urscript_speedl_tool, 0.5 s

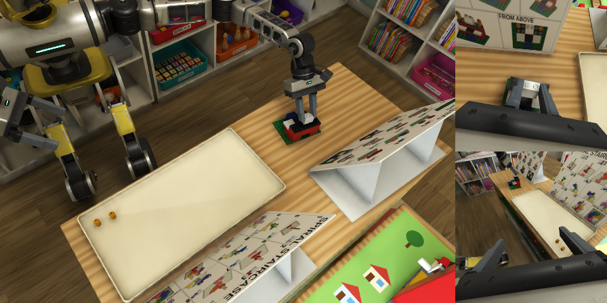R -376 663 496, 82 57 5, 19 -19 -96, 110. L 271 806 668, 22 85 -48, -91 0 -42, 30. Camera 902, 3 83 55, 100 -4 0

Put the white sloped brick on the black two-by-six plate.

speedl(in_tool([0.000, 0.000, 0.000, 0.00, 0.00, 0.00]), a=5) # right
rq_move(0) # right
speedl(in_tool([-0.005, -0.002, 0.022, -0.01, 0.00, -0.01]), a=5) # left
rq_move(255) # left
